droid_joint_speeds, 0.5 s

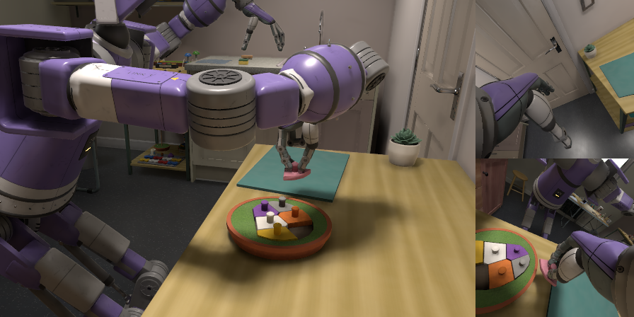R joints 121 25 -79 70 120 -108 -102, 507 -88 98, 0 1 -100, -90 43 0, 7, tips 15 35 124, 24 58 125, 7 57 125, -10 41 62. L joints 114 93 -41 96 92 -91 4, 426 499 278, 0 0 -100, -100 0 0, 96, tips 15 12 123, 21 -106 124, 4 -106 125, -13 -107 122. Torso joints 299. Base. Camera 441 -824 381, -7 93 -35, 100 7 1

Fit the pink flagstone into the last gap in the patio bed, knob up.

[0.43, 0.22, -0.84, -0.01, 0.03, -0.20, -1.37, 1.00, 0.000, 0.000, 0.000, 0.000, 0.000, 0.000, 0.000, 0.000, 0.000, 0.000, 0.000, 0.000, 0.00, 0.00, 0.01, 0.00, 0.00, -0.01, 0.00, 0.00, 0.000, 0.000, 0.000, 0.000, 0.000, 0.000, 0.000, 0.000, 0.000, 0.000, 0.000, 0.000, -0.001, 0.000, 0.000, 0.000]
